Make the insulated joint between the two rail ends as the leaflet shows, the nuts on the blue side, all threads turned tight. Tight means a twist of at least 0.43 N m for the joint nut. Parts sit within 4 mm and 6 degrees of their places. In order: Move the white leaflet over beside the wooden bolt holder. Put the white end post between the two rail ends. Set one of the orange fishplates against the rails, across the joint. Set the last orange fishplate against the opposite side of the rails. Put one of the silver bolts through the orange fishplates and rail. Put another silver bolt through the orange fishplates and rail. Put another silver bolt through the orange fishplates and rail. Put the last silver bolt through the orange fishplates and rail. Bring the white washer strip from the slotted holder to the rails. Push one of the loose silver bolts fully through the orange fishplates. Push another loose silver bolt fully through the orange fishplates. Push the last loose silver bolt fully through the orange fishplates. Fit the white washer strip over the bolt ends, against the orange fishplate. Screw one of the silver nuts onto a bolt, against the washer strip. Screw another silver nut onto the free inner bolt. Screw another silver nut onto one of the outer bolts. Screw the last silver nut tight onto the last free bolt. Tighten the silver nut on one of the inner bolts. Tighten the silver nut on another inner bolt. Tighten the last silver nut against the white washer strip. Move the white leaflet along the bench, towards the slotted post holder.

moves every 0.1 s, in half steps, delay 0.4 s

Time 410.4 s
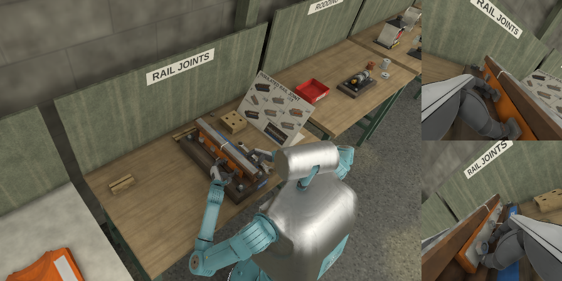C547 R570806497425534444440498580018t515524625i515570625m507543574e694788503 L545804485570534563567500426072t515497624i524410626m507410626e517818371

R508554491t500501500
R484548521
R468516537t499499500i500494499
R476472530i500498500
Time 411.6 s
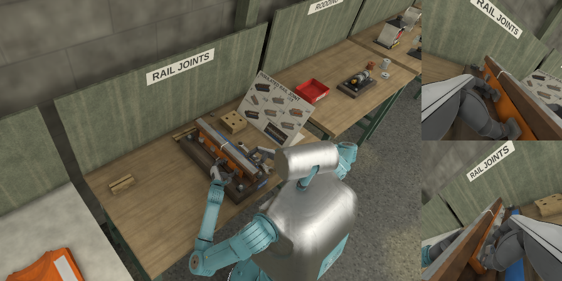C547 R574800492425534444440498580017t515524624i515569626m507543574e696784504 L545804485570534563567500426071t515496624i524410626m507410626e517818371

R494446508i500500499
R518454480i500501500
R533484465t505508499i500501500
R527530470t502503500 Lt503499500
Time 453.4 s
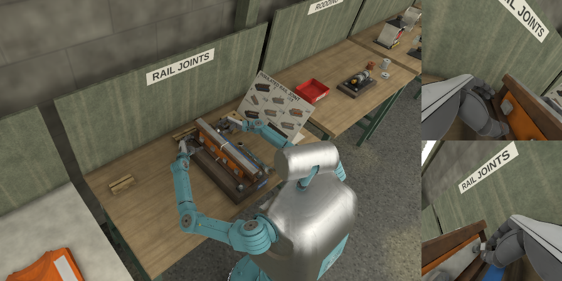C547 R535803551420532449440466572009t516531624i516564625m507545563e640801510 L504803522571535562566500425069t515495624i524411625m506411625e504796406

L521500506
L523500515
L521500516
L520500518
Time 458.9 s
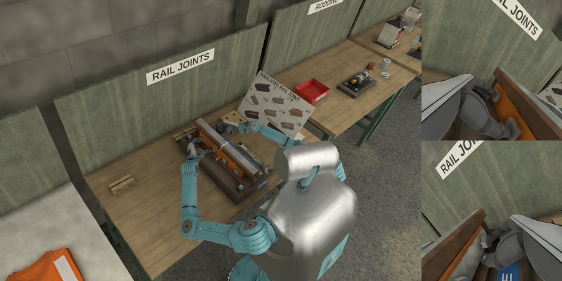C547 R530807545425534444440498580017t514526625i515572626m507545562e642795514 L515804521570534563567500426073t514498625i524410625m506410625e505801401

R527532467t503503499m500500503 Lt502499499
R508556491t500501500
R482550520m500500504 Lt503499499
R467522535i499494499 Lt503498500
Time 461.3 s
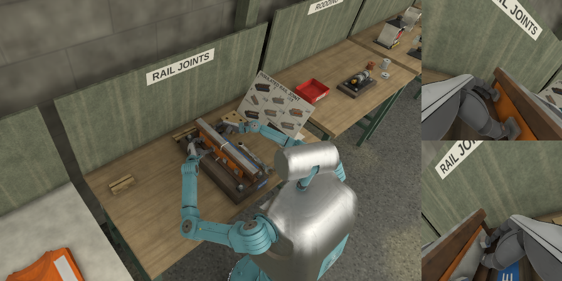C547 R530807545424535444440498580018t516525624i515571625m507543574e642795514 L515804521570534563567500426072t515497624i524410625m506410625e505801401

R527502470t502503500
R511500488t500501500
hold
hold
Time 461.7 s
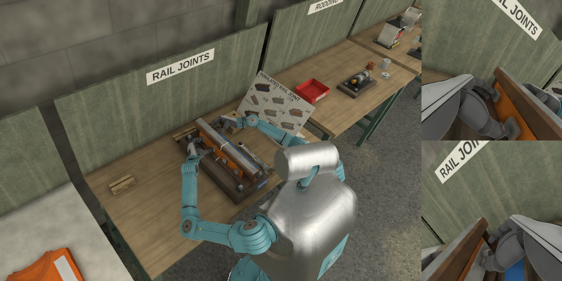C547 R528799547424534444440498580020t514522624i515569626m507543574e640790516 L515804521570534563567501426071t515496624i524410625m506410625e505801401

R500532500
R497558503
R481552521 Lt502499501
R468522537
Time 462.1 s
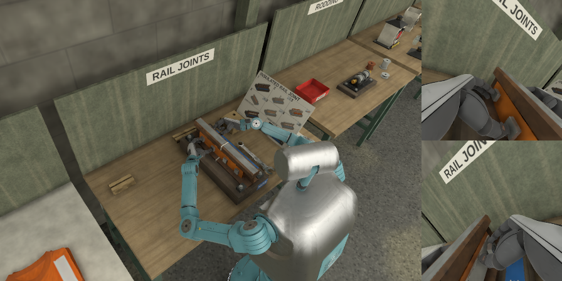C547 R531799543424535444440498580017t515525624i515569626m507543574e646791517 L515804521570534563567500426071t515496624i524410625m506410625e504800401

R476470530
R494446508
R517452483 Lt502498500
R533482465t506507500
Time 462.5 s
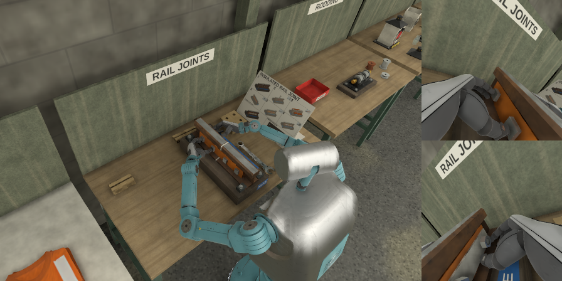C547 R530807545425534444440498580018t515525624i515571626m507543574e642795514 L515804521570534563567500426071t515496624i524410625m506410625e504800401

R527532470t502503500e544516497
R508554491
R484550518
R467522535
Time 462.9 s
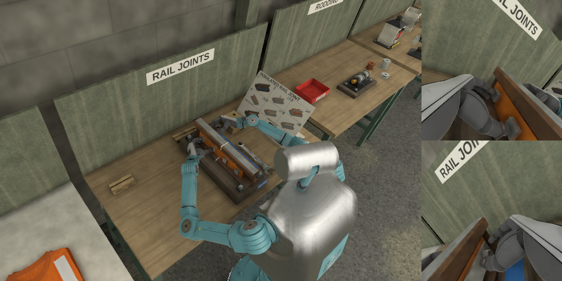C547 R528799547424534444440498580020t514522625i515569626m507543574e640791516 L515804521570534563567500426071t515496625i524410625m506410625e504800401

R473470530 Lt502499500
R492446506
R519452482
R533480465
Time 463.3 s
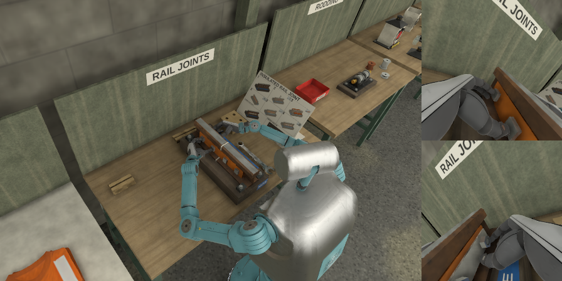C547 R530807545424535444440498580017t516525625i515571626m507543574e642794514 L515804521570534563567500426071t516496625i524410625m506410625e504800401

R527530470t502503499 Lt502499500
R508554491t500501500
R482550520
R467522535t500499500
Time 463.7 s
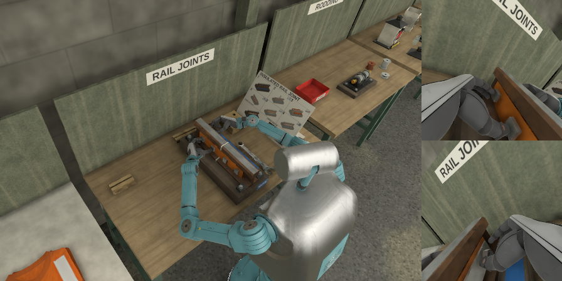C547 R528799547424535444440498580020t514522625i515569626m507543574e640791516 L515804521570534563567500426071t515496624i524410625m506410625e505800401

R473470527e461470509
R494446508
R517452483t503502500
R533482465t505507500
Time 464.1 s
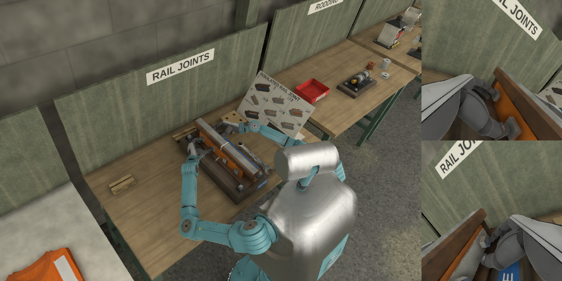C547 R530807545424535444440498580018t515525625i515571626m507543574e642795514 L515804521570534563567500426071t515496624i524410625m506410625e504800401

R526532468
R508556491t500501500
R482550520 Lt502500500
R467522535
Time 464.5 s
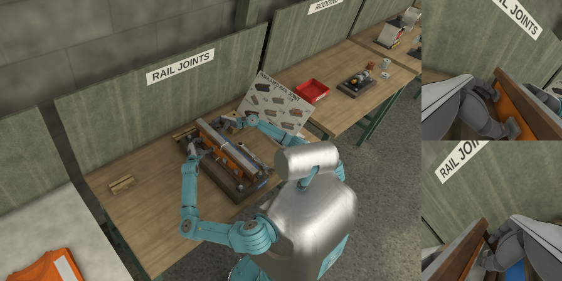C547 R528799547424535444440498580020t514522625i515569626m507543574e640790516 L515804521570534563567501426071t515496624i524410625m506410625e505800401

R474470529
R494446508
R517452483
R533482465t506507499e563496513
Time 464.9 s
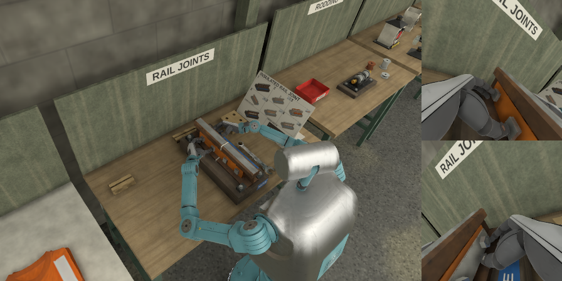C547 R530807545424535444440498580017t515525625i515571626m507543574e642794514 L515804521570534563567500426071t516496624i524410625m506410625e505800401

R529532469t502503499e546514499
R508554491 Lt501500501
R482550520
R467528535
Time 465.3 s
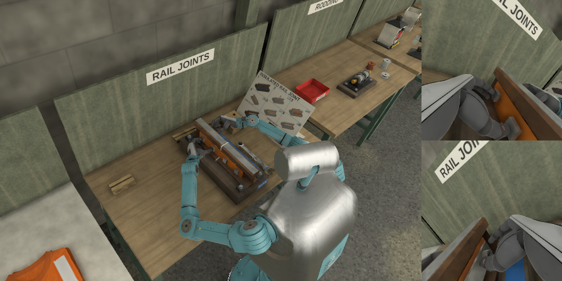C547 R528799547424535444440498580020t514522625i515569626m507543574e640790516 L515804521570534563567500426071t515496624i524410625m506410625e505800401

R474502529
R490500510
hold
Rt500500501
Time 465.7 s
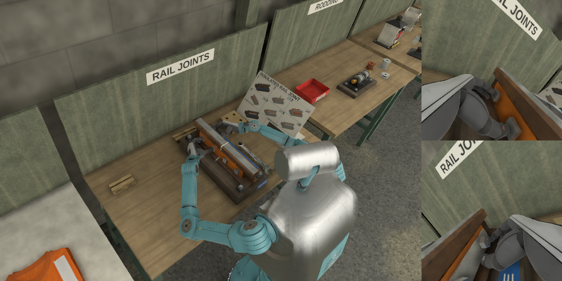C547 R530807545424535444440498580018t516525624i515571626m507543574e642794514 L515804521570534563567500426071t515496625i524410625m506410625e505800401

Rt500501501
R500494500 Lt501500499
R500468500
R503446497
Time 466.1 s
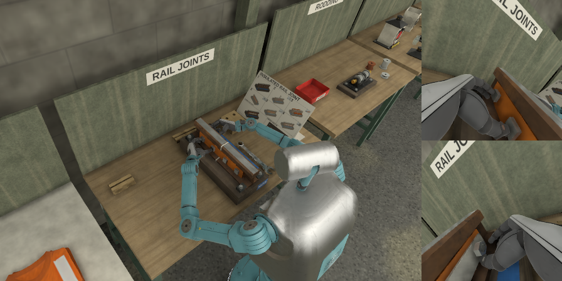C547 R526808549425534444440498580018t515524624i515569626m507543574e636793514 L515804521570534563567500426071t515496625i524410625m506410625e505800401

R518450480
R533480465t506507499
R527532470
R508556491t500501499 Lt502499501i499500501
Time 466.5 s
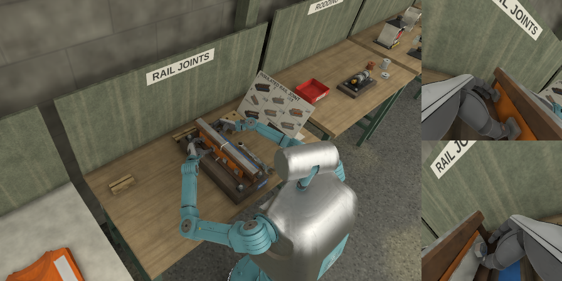C547 R526806548425535444440499580019t512522625i515569626m507543574e636792514 L515804521570534563567500426072t515497624i524410625m506410625e505800401

R482550520
R467524535
R474470529t500499500e461472509
R494446508
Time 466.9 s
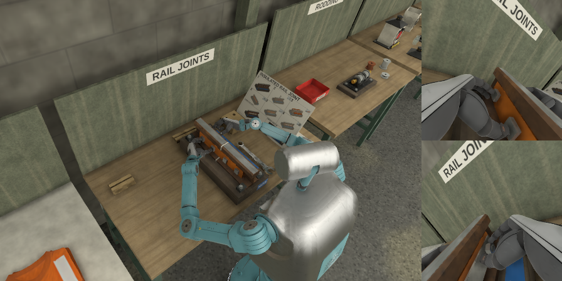C547 R531801543424534445441498580017t516525625i515570626m507543574e645792516 L515804521570534563567501426072t515497624i524410625m506410625e505800401

R517452483 Li501501499
R533482465t506507500
R527532470t502503500
R508556491t500501500
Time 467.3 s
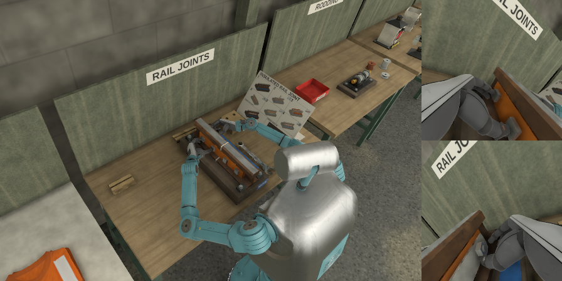C547 R526806548425535444440499580019t512522624i515570626m507543574e637792514 L515804521570534563567500426072t515497625i523410626m506410625e505800401

R482550520 Li500499500
R467522535
R474470529
R494446508
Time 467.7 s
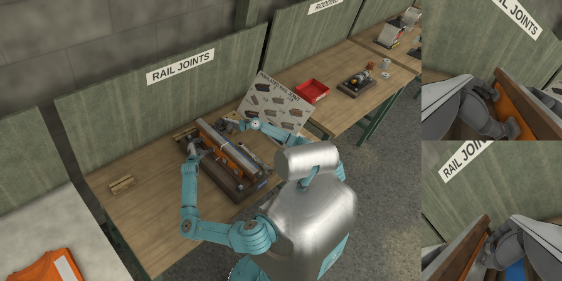C547 R531801543424534445441498580018t516524624i515570626m507543574e645791516 L515804521570534563567501426071t515496625i524411625m506410625e505800401

R517452483e542478520 Lt501499499
R533480465t506507500
R529530469
R508556491t501501500 Lt502499500
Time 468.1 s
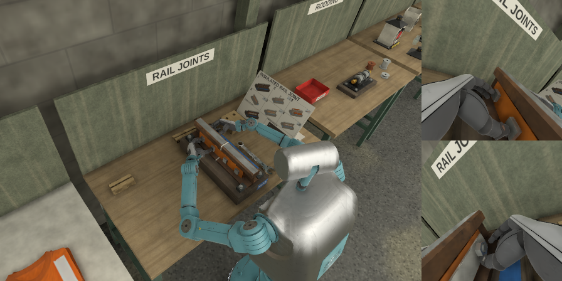C547 R526806548425535444440499580019t512522624i515570626m507543574e636792514 L515804521570534563567500426072t515497625i524410625m506410625e505800401

R482552520
R467526535i499494499
R474470529 Lt502499501
R494444508i500499500
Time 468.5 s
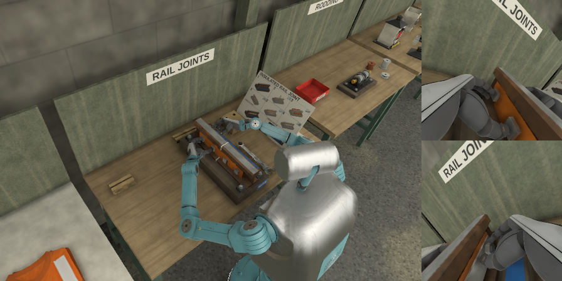C547 R531801543424534445441498580018t515524625i515571626m507543574e646791516 L515804521570534563567501426071t515496624i524410625m506410625e505800401

R517450483
R532478466t507508499
R527530470
R508556491t500501500e508524488
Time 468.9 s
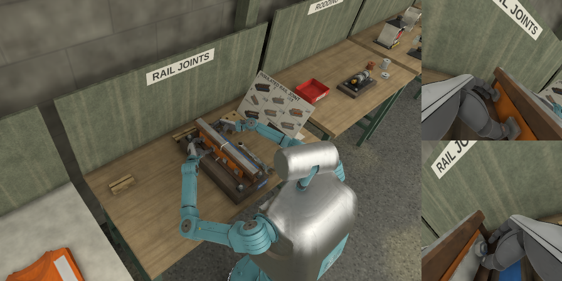C547 R526806548425535444440499580020t512521625i515569625m507543574e637792514 L515804521570534563567500426072t515497624i524410625m506410625e505800401

R483554517
R468524534
R474470529
R492448509
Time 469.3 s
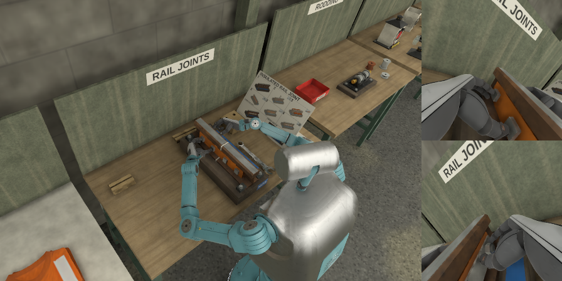C547 R531801544424534445441497580017t516525624i516571626m507543574e645792516 L515804521570534563567501426071t515496624i524410625m506410625e505800401

R508466494t504503500
R516496484t509508500
R514520486t506508499
Lt502500500
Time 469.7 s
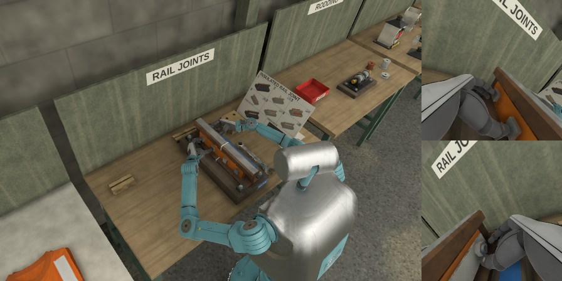C547 R526806548425535444440499580020t512521625i515569626m507543574e637792515 L515804521570534563567500426072t515496624i524410625m506410625e504800401

hold
hold
R499502498501498517500t501496500i500503500
R500504500504498533500t500495500
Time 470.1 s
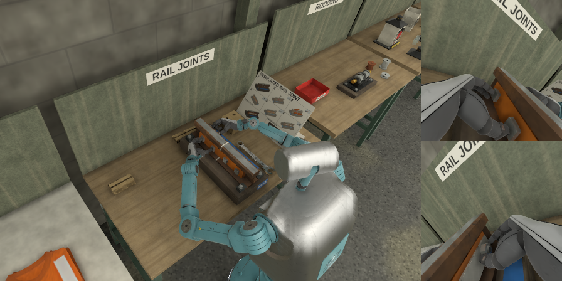C547 R528803546424535444440498580016t516525625i515569626m507543574e641792516 L515804521570534563567500426071t515496624i524410625m506410625e504800401

R500508500505498535500t500494500
R500506500504498530500t499495500 Lt503500500
R500504500502500519500t499496501
hold
